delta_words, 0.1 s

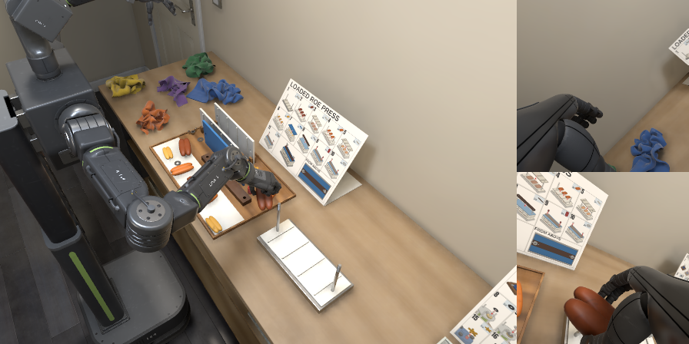R 21 879 783, 4 99 10, 99 -6 11, 43, tips 13 10 104, 20 65 105, 6 65 105, -8 35 48, -18 35 44. L -362 629 1441, 18 98 9, -86 20 -46, 81, tips 13 10 103, 18 -89 104, 3 -90 105, -11 -90 102, -24 -88 86. Base. Camera 1082, 0 71 70, 100 0 0

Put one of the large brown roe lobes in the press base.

R right 64 up 2 near 46 tipaway 1 cw 18 tipleft 1 close 15t500507499i499497499m500495499r500500500l500500500 L right 0 tipaway 0 B500500500
